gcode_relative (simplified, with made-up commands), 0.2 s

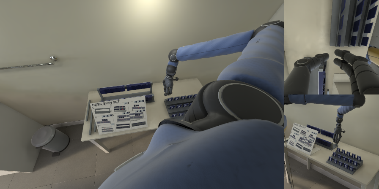R 452 -644 168, -4 3 -100, -86 51 5, 14, tips 0 -19 177, 15 18 178, -15 17 178. Base. Head -41 52. Camera 110 -60 956, 47 -40 -79, -65 -76 0

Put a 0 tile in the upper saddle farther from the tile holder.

G91 G1 X-31.7 Y-14.1 Z-19.8 A0.0 B0.0 C0.0 S16.0
